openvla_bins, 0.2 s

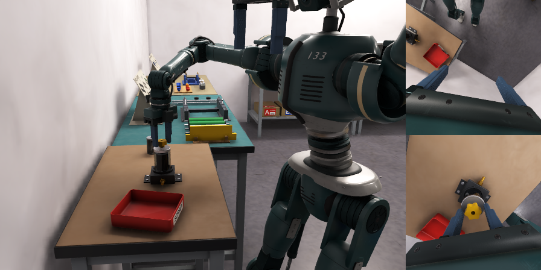R -140 21 1176, 0 95 32, 67 -24 70, 47. L 99 -166 635, 0 95 31, 42 28 -86, 110. Base. Camera 527, 0 -95 -31

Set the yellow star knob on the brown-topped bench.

128 128 128 130 203 154 16 128 128 128 128 128 128 255 128 128 128
